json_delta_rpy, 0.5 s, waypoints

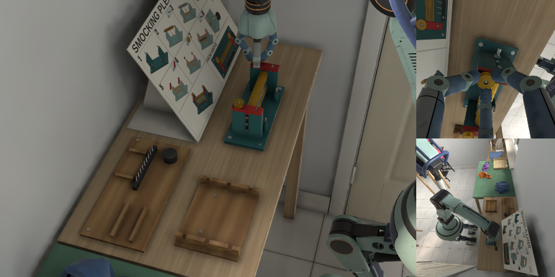R 445 -180 113, 0 1 -100, -96 27 1, 18, tips 0 -17 146, 16 8 147, -14 9 146. Base. Camera 171 927 1051, 24 -64 -73, -95 -31 -4

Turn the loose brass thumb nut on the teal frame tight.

{"arm": {"position": {"x": -0.2, "y": 0.0, "z": 0.2}, "rotation": {"roll": 0.0, "pitch": 0.0, "yaw": 22.0}, "grip": 0.20, "thumb": {"thumb_x": 0.0, "thumb_y": -5.2, "thumb_z": 0.5}, "index": {"index_x": 4.0, "index_y": 2.2, "index_z": 0.2}, "middle": {"middle_x": -5.3, "middle_y": 3.0, "middle_z": 0.3}}, "base": {"forward": -0.2, "left": 0.1, "turn_left": 0.0}}
